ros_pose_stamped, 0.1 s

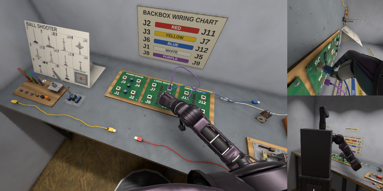R 464 -201 888, 71 -38 -59, 49 87 4, 0, tips 11 31 105, 13 49 105, 6 36 62, -8 34 55, -18 33 50. Base. Camera 121 -16 1421, 58 -11 -81, -19 -98 0
pose: {position: {x: 0.4641, y: -0.2015, z: 0.8879}, orientation: {x: 0.235, y: 0.861, z: -0.098, w: 0.441}}
gripper: {position: 0.0000}
thumb: {thumb_x: 0.0114, thumb_y: 0.0306, thumb_z: 0.1049}
index: {index_x: 0.0133, index_y: 0.0485, index_z: 0.1053}
middle: {middle_x: 0.0056, middle_y: 0.0365, middle_z: 0.0622}
ring: {ring_x: -0.0082, ring_y: 0.0339, ring_z: 0.0554}
little: {little_x: -0.0181, little_y: 0.0331, little_z: 0.0499}
base: {forward: 0.0000, left: 0.0000, turn_left: 0.000}

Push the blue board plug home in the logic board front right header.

pose: {position: {x: 0.4606, y: -0.2047, z: 0.8757}, orientation: {x: 0.236, y: 0.862, z: -0.099, w: 0.438}}
thumb: {thumb_x: 0.0127, thumb_y: 0.0304, thumb_z: 0.1040}
index: {index_x: 0.0134, index_y: 0.0476, index_z: 0.1052}
middle: {middle_x: 0.0056, middle_y: 0.0365, middle_z: 0.0623}
ring: {ring_x: -0.0082, ring_y: 0.0337, ring_z: 0.0549}
little: {little_x: -0.0179, little_y: 0.0327, little_z: 0.0495}
